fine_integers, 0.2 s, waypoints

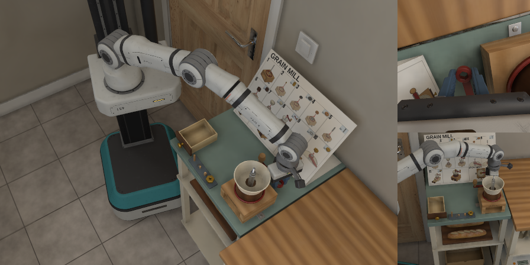R 655 430 47, 0 0 -100, 12 -99 0, 29. Base. Camera 1183 -17 1224, -56 17 -81, 28 96 0
65488,43047,4742,31316,1917,-39,2857,0,0,0

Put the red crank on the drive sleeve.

65485,43002,10053,31306,1830,-77,0,-69,1,0
